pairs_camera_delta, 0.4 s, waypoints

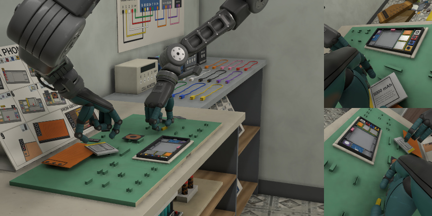R 3 63 1446, 5 98 21, -52 21 -83, 20, tips 16 23 106, 17 71 108, 6 44 74, -10 40 66. L -157 78 1251, 1 98 21, -84 12 -54, 37, tips 15 -11 114, 15 -83 115, 7 -43 74, -10 -40 66. Base. Camera 419, -1 -97 -24

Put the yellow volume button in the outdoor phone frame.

R: position x=+2 y=+1 z=+4 rotation rx=-0.1 ry=-0.1 rz=+0.0 grip=+1 thumb thumb_x=+0 thumb_y=+0 thumb_z=+1 index index_x=+0 index_y=+0 index_z=+0 middle middle_x=+0 middle_y=+0 middle_z=+0 ring ring_x=+0 ring_y=+0 ring_z=-1 | L: position x=+0 y=+0 z=+0 grip=+1 thumb thumb_x=+0 thumb_y=+0 thumb_z=+0 index index_x=+0 index_y=+0 index_z=+0 middle middle_x=+0 middle_y=+0 middle_z=+0 ring ring_x=+0 ring_y=+0 ring_z=+0
